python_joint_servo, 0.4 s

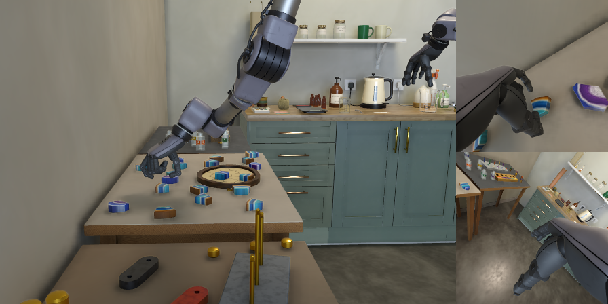R joints -32 43 136 16 -63 34, 344 -357 303, 0 0 -100, 100 0 0, 96, tips 15 -12 123, 26 105 124, 5 106 125, -16 106 122, -40 102 103. L joints -6 20 63 -20 -57 100, 312 551 37, 0 0 -100, -7 -100 0, 27, tips 15 -18 109, 23 -75 110, 5 -44 74, -11 -40 66, -27 -38 59. Torso joints 742. Base. Camera -933 742 375, 93 -30 -20, -30 -95 0
right.servo_j([-0.555, 0.757, 2.377, 0.284, -1.098, 0.590])
right.gripper.move(0.096)
right.move_thumb(0.015, -0.012, 0.123)
right.move_index(0.026, 0.105, 0.124)
right.move_middle(0.005, 0.106, 0.125)
right.move_ring(-0.016, 0.106, 0.122)
right.move_little(-0.040, 0.102, 0.103)
left.servo_j([-0.113, 0.353, 1.101, -0.352, -0.992, 1.738])
left.gripper.move(0.027)
left.move_thumb(0.015, -0.018, 0.109)
left.move_index(0.023, -0.075, 0.110)
left.move_middle(0.005, -0.044, 0.074)
left.move_ring(-0.011, -0.040, 0.066)
left.move_little(-0.027, -0.038, 0.059)
torso.move(0.742)
base.move(0.000, 0.000, 0.000)

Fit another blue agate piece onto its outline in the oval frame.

left.servo_j([-0.075, 0.334, 0.998, -0.391, -0.929, 1.765])
left.move_ring(-0.012, -0.041, 0.065)
